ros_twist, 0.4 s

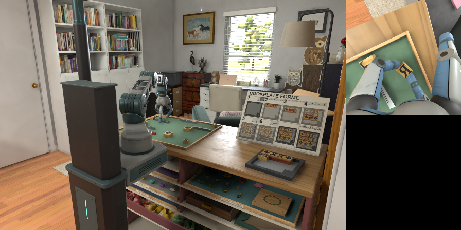R 707 355 37, 19 8 -98, 37 -93 0, 30, tips 0 -24 158, 114 0 146, 0 25 158, -113 0 147. Base. Camera -655 -725 500, 78 57 -26, 59 -81 -1

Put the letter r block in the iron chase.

twist: {linear: {x: -0.030, y: -0.110, z: 0.073}, angular: {x: 0.00, y: 0.00, z: 0.00}}
gripper: {position: 0.016}
thumb: {thumb_x: 0.000, thumb_y: 0.000, thumb_z: 0.000}
index: {index_x: -0.009, index_y: 0.000, index_z: 0.007}
middle: {middle_x: 0.000, middle_y: 0.000, middle_z: 0.000}
ring: {ring_x: 0.003, ring_y: 0.000, ring_z: 0.001}
cmd_vel: {linear: {x: 0.000, y: 0.000}, angular: {z: 0.000}}
